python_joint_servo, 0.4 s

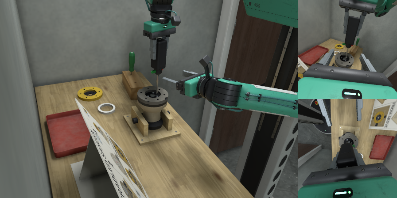R joints 5 60 -26 140 57 -100 145, 329 -301 336, -1 2 -100, 100 1 -1, 42. L joints -5 1 -40 103 69 -54 108, 334 -199 287, -1 -98 -17, -100 1 0, 85. Torso joints 930. Base. Camera 954 380 710, -56 -65 -52, -77 63 4
right.servo_j([0.079, 1.052, -0.447, 2.451, 0.992, -1.750, 2.530])
right.gripper.move(0.042)
left.servo_j([-0.086, 0.020, -0.703, 1.794, 1.201, -0.934, 1.889])
left.gripper.move(0.085)
torso.move(0.930)
base.move(0.000, 0.000, 0.000)

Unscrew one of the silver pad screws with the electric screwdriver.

right.servo_j([-0.039, 1.175, -0.356, 2.449, 1.034, -1.632, 2.490])
right.gripper.move(0.032)
left.servo_j([-0.087, 0.021, -0.702, 1.794, 1.204, -0.934, 1.886])
